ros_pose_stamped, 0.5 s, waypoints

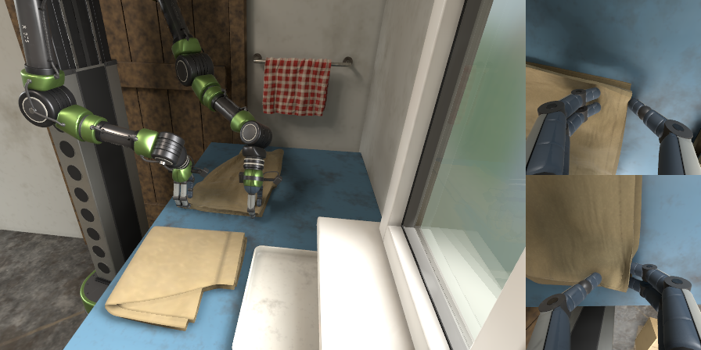R 317 -94 20, -1 7 -100, 19 -98 -7, 35, tips 0 -25 146, 12 28 146, -12 25 146. L 542 -66 20, -2 13 -99, 19 -97 -13, 38, tips 0 29 145, 12 -26 147, -12 -25 147. Base. Camera 831 -845 597, -28 83 -48, 94 33 2
right_pose: {position: {x: 0.3170, y: -0.0941, z: 0.0204}, orientation: {x: -0.995, y: -0.098, z: 0.001, w: 0.035}}
right_gripper: {position: 0.0348}
right_thumb: {thumb_x: 0.0000, thumb_y: -0.0254, thumb_z: 0.1456}
right_index: {index_x: 0.0115, index_y: 0.0276, index_z: 0.1459}
right_middle: {middle_x: -0.0115, middle_y: 0.0253, middle_z: 0.1463}
left_pose: {position: {x: 0.5417, y: -0.0660, z: 0.0200}, orientation: {x: -0.993, y: -0.097, z: 0.004, w: 0.064}}
left_gripper: {position: 0.0377}
left_thumb: {thumb_x: 0.0000, thumb_y: 0.0293, thumb_z: 0.1449}
left_index: {index_x: 0.0115, index_y: -0.0264, index_z: 0.1466}
left_middle: {middle_x: -0.0115, middle_y: -0.0246, middle_z: 0.1466}
base: {forward: 0.0000, left: 0.0000, turn_left: 0.000}

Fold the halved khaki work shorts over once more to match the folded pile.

right_pose: {position: {x: 0.3144, y: -0.0875, z: 0.0170}, orientation: {x: -0.994, y: -0.097, z: 0.007, w: 0.054}}
right_gripper: {position: 0.0191}
right_thumb: {thumb_x: 0.0000, thumb_y: -0.0161, thumb_z: 0.1457}
right_index: {index_x: 0.0115, index_y: 0.0206, index_z: 0.1469}
right_middle: {middle_x: -0.0115, middle_y: 0.0172, middle_z: 0.1468}
left_pose: {position: {x: 0.5396, y: -0.0592, z: 0.0162}, orientation: {x: -0.990, y: -0.097, z: 0.009, w: 0.102}}
left_gripper: {position: 0.0231}
left_thumb: {thumb_x: 0.0000, thumb_y: 0.0225, thumb_z: 0.1454}
left_index: {index_x: 0.0115, index_y: -0.0177, index_z: 0.1467}
left_middle: {middle_x: -0.0115, middle_y: -0.0154, middle_z: 0.1466}
base: {forward: 0.0000, left: 0.0001, turn_left: 0.000}
